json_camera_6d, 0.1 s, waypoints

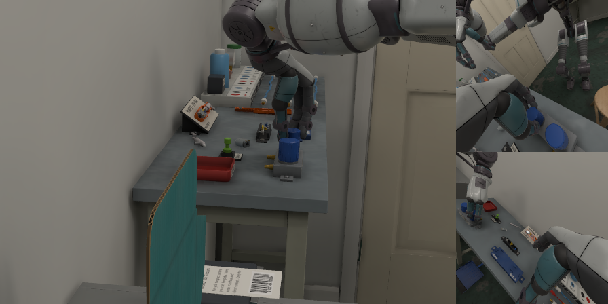R 225 -256 1763, -3 96 27, -98 2 -18, 119, tips 21 -14 152, 30 130 154, 6 130 155. L 121 -43 1474, -2 97 25, -59 19 -79, 28, tips 21 -33 153, 34 -81 155, 9 -81 154. Base. Camera 418, 3 -96 -27
{"right": {"position": [0.225, -0.256, 1.763], "rotation": [0.181, 0.266, -0.947, -0.983, 0.020, -0.182], "gripper": 0.119, "thumb": [0.021, -0.014, 0.152], "index": [0.030, 0.130, 0.154], "middle": [0.006, 0.130, 0.155]}, "left": {"position": [0.121, -0.043, 1.474], "rotation": [0.808, 0.163, -0.566, -0.589, 0.188, -0.786], "gripper": 0.028, "thumb": [0.021, -0.033, 0.153], "index": [0.034, -0.081, 0.155], "middle": [0.009, -0.081, 0.154]}, "base": [0.000, 0.000, 0.000]}

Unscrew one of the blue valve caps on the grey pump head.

{"right": {"position": [0.225, -0.256, 1.763], "rotation": [0.181, 0.267, -0.947, -0.983, 0.021, -0.182], "gripper": 0.119, "thumb": [0.021, -0.014, 0.152], "index": [0.030, 0.130, 0.154], "middle": [0.006, 0.130, 0.155]}, "left": {"position": [0.121, -0.043, 1.475], "rotation": [0.983, -0.024, 0.183, 0.183, 0.261, -0.948], "gripper": 0.013, "thumb": [0.024, -0.055, 0.147], "index": [0.032, -0.068, 0.151], "middle": [0.009, -0.073, 0.151]}, "base": [0.000, 0.000, 0.000]}
